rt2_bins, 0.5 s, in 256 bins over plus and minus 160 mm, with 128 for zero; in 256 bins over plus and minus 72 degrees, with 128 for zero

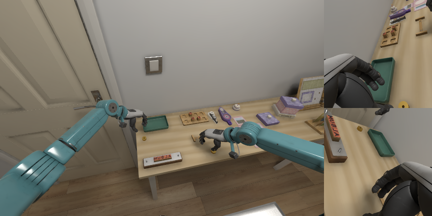R 393 -310 79, -1 0 -100, 84 55 -1, 42, tips 15 18 125, 24 75 125, 6 75 125. L 548 18 115, -14 -10 -99, -62 79 0, 39, tips 15 -20 124, 24 -73 126, 6 -74 125. Base. Head -11 44. Camera 114 -16 668, 70 -14 -70, -20 -98 0

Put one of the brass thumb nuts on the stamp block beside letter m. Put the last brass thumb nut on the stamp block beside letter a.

0 128 86 108 128 127 138 161 128 129 128 128 127 128 128 127 128 130 125 88 137 117 115 154 128 132 129 128 126 128 128 127 128 128 128 128 128 128
